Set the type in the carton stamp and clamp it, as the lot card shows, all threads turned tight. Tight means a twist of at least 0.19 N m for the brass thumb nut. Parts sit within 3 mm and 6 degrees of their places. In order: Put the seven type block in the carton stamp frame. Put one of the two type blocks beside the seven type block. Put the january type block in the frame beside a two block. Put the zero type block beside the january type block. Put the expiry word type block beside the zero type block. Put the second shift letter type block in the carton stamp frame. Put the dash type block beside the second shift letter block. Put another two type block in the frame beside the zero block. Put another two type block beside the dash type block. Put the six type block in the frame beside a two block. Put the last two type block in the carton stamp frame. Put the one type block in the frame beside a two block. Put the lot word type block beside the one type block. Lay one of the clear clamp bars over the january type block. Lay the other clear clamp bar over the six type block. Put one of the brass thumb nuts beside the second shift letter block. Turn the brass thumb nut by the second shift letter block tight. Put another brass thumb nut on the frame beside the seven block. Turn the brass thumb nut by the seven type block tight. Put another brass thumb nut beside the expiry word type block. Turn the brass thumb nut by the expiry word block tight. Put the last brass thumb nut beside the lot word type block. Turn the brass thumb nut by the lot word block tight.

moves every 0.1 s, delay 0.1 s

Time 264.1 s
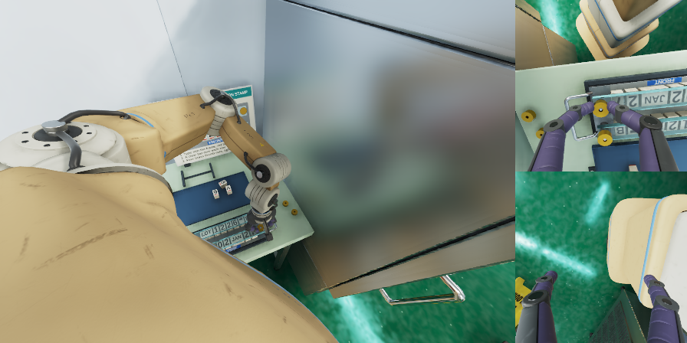C551 R555732176500600500427500568126t500426646i500574647e575608175 L505653310500600500402500479017t500516645i500483646e476560347 E543550

L500498501500551500500
L501498501500550500500e505493500
L501499500500550500500
L501499500500551499500
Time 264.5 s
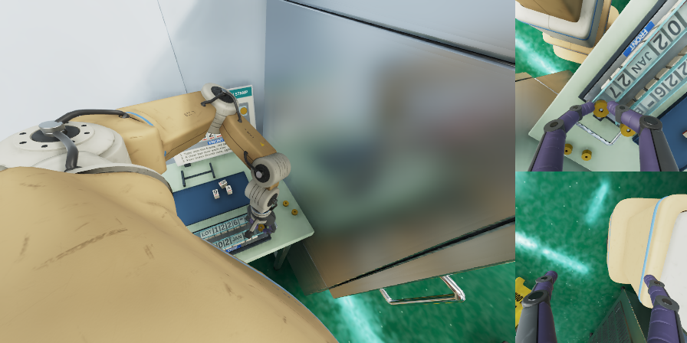C551 R556732176500600500427500568126t500426646i500574647e576608175 L505653310500600500414500551017t500517645i500483646e477558347 E543550

L502498499500551499500e506491500
L502498499500551500500
L503498498500551500500
L503498498500551499500
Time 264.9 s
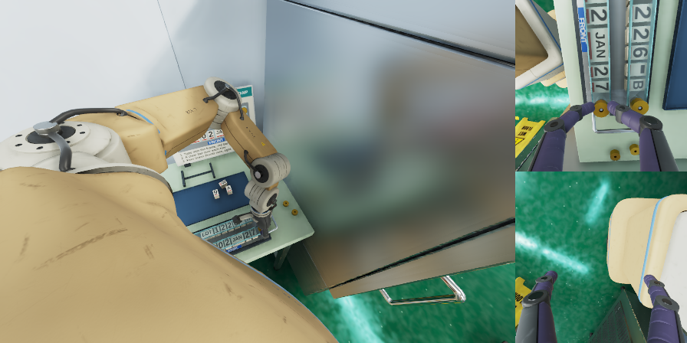C551 R556732176500600500427500568126t500426646i500574647e576608175 L505653310500600500473500596017t500517645i500484646e479555347 E543550

L503498497500550499500
L502498497500551500500e507493499
L502498497500552500500
L502498496499551500500
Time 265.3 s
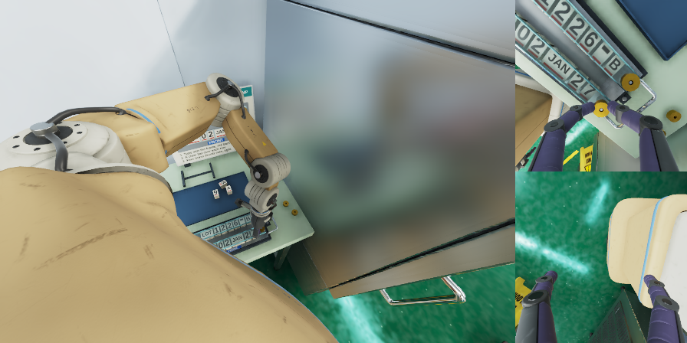C551 R556732176500600500427500568126t500426646i500574647e576608175 L505653311500600501546500589017t500517645i500484646e480553346 E543550

L502498496499551500500e507493498
L501498495499551499500e504495499
L501498495499551499500e500501499
L500498494500552500500
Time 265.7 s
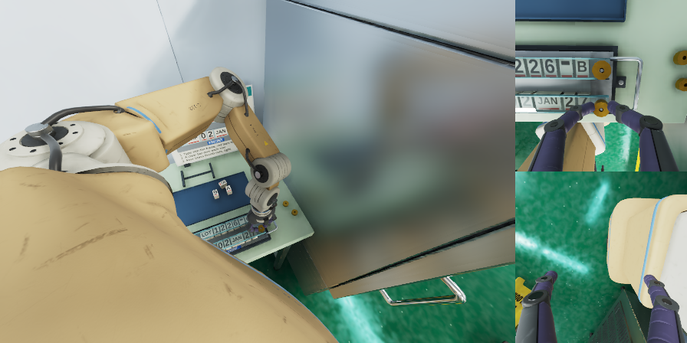C551 R555732176500600500427500568126t500426646i500574647e575608175 L505653311500600500594500533017t500517645i500484646e482550346 E543550

L499498494500551500500
L499498494499548500500e499503499
L499498495499539500500e496504501
L498498495499528500500
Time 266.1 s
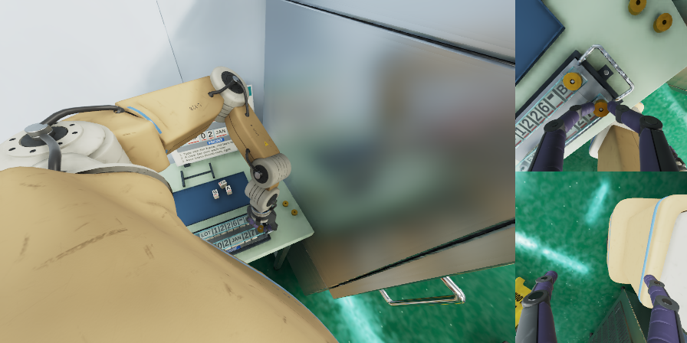C551 R555732176500600500427500568126t500426646i500574647e575608175 L505653311500600501592500461017t500517645i500483646e482550346 E543550

L498498495499522500500
L498498496499521501500
L498498496500521501500
L498498496500519500500
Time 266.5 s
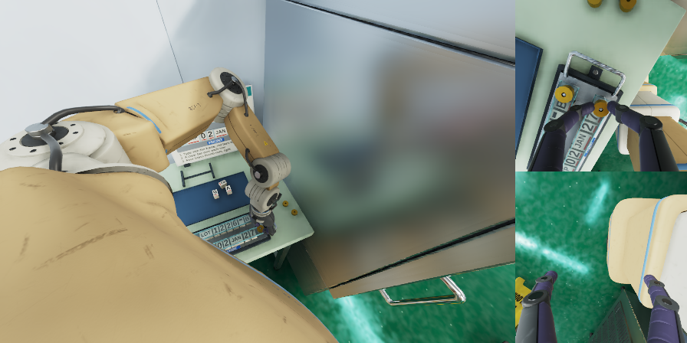C551 R555732176500600500427500568126t500426646i500574647e575608175 L506653311500600500572500431017t500517645i500483646e482550346 E543550

L497498496499515500500
L497498496499511500500
L497498496499508500500
L497498496499508501500
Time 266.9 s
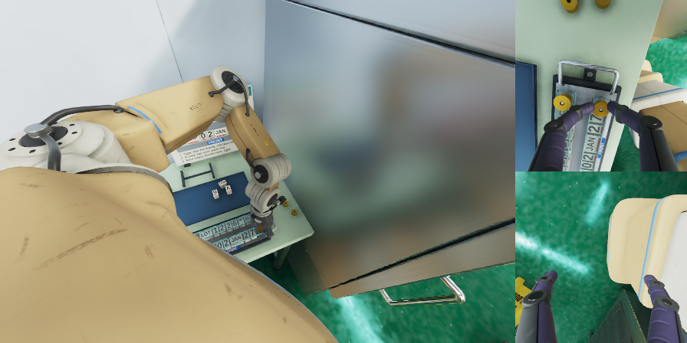C551 R555732176500600500427500568126t500426646i500574647e575608175 L506653310500600501556500417017t500517645i500483646e482549346 E543550

L499499499500499500500
hold
hold
hold
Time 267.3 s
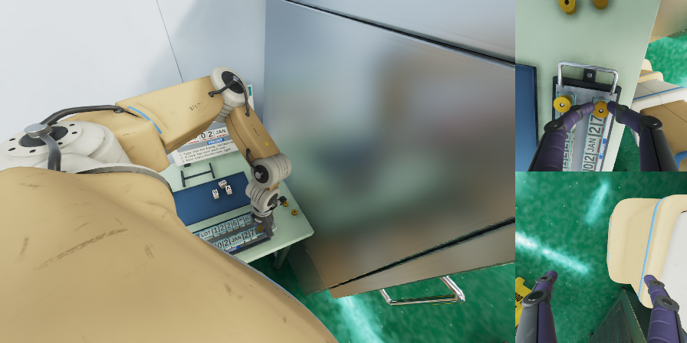C551 R555732176500600500427500568126t500426646i500574647e575608175 L506653311501600501555500417016t500516645i500483646e482550346 E543550

hold
L499499500500500500500
hold
hold
L499499499
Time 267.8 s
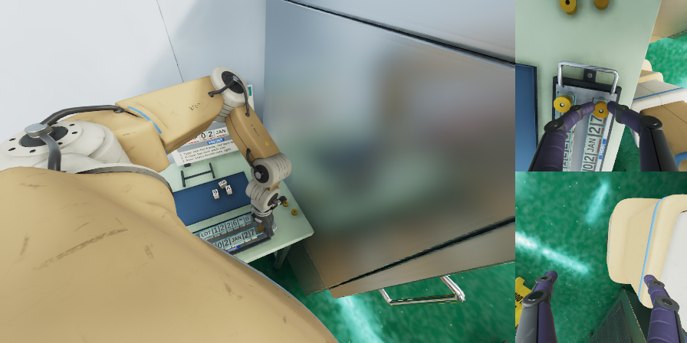C551 R555732176500600500427500568126t500426646i500574647e575608175 L506653311501600501556500417016t500516645i500484646e483550346 E543550

Lt500477489i500535480
Lt500491497i500515495
Lt500501500i500499500
Lt500503500i500497500
Lt500504500i500496500
hold
